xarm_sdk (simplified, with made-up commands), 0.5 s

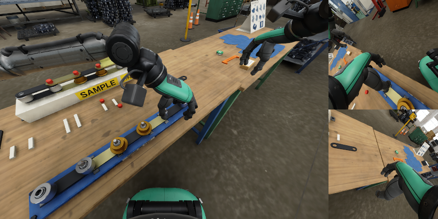R 548 -316 177, 1 0 -100, 100 1 1, 53, tips 15 12 124, 24 81 125, 6 81 125, -10 40 66, -21 39 60. L 363 -34 118, 1 2 -100, -9 100 2, 53, tips 15 -13 124, 24 -81 125, 7 -81 125, -10 -40 66, -21 -40 59. Base. Head 0 40. Camera 162 0 389, 64 0 -77, 0 -100 0
right.set_servo_cartesian([547.6, -316.0, 177.1, 179.3, 0.0, 90.5])
right.set_gripper_position(472)
right.move_thumb(14.6, 12.4, 124.4)
right.move_index(24.0, 80.5, 125.4)
right.move_middle(6.4, 80.8, 125.1)
right.move_ring(-9.8, 40.3, 66.3)
right.move_little(-21.2, 38.9, 59.6)
left.set_servo_cartesian([363.4, -33.9, 118.2, 178.7, 0.4, -175.0])
left.set_gripper_position(467)
left.move_thumb(14.6, -12.8, 124.4)
left.move_index(23.7, -80.7, 125.3)
left.move_middle(6.7, -80.5, 125.3)
left.move_ring(-9.9, -40.2, 66.1)
left.move_little(-21.2, -39.6, 59.0)
base.move(0.0, 0.0, 0.0)
head.move(0.1, 40.0)

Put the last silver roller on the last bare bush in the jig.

right.set_servo_cartesian([547.4, -315.7, 177.4, 179.3, 0.0, 90.5])
right.set_gripper_position(468)
right.move_thumb(14.7, 12.1, 124.4)
right.move_index(24.0, 80.0, 125.4)
right.move_middle(6.3, 80.4, 125.1)
right.move_ring(-9.8, 40.5, 65.8)
right.move_little(-20.9, 38.9, 59.7)
left.set_servo_cartesian([416.3, -17.7, 112.8, 179.0, 0.4, -165.4])
left.set_gripper_position(466)
left.move_thumb(14.6, -13.1, 124.4)
left.move_index(23.6, -80.9, 125.3)
left.move_middle(6.6, -80.4, 125.2)
left.move_ring(-9.9, -40.2, 65.8)
left.move_little(-21.8, -39.7, 58.5)
base.move(-0.2, 0.4, 0.0)
